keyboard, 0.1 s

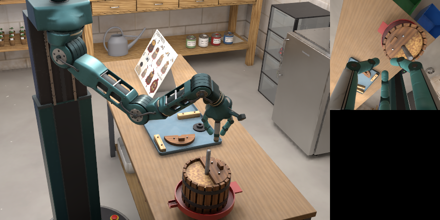R 205 831 1216, 4 99 11, -92 8 -38, 30, tips 0 -24 153, 20 12 152, -20 12 152. Base. Camera 1143, 1 52 86, 100 -2 0

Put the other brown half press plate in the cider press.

> a4 f10 w18 k2 l5
